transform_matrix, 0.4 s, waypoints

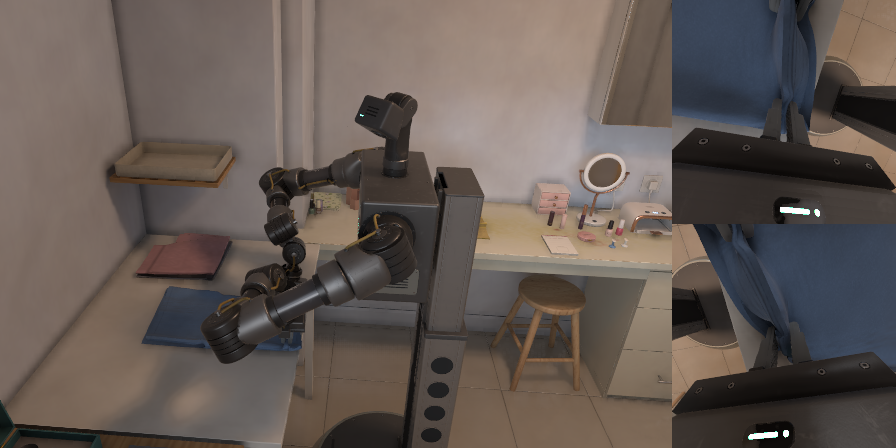R 349 -88 39, 13 26 -96, 99 3 15, 17. L 324 33 44, 1 -34 -94, -100 -4 0, 9. Base. Camera 152 1264 1062, 3 -89 -46, -100 -5 3
right matrix: -0.069 0.989 0.133 0.349 0.964 0.032 0.264 -0.088 0.257 0.147 -0.955 0.039; gripper: 0.017
left matrix: 0.034 -0.999 0.015 0.324 -0.938 -0.037 -0.345 0.033 0.345 -0.002 -0.939 0.044; gripper: 0.009
base: 0.000 0.000 0.000

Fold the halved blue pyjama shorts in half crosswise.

right matrix: -0.071 0.987 0.143 0.352 0.965 0.032 0.260 -0.088 0.252 0.156 -0.955 0.036; gripper: 0.008
left matrix: 0.034 -0.999 0.014 0.325 -0.938 -0.037 -0.344 0.033 0.344 -0.001 -0.939 0.043; gripper: 0.004
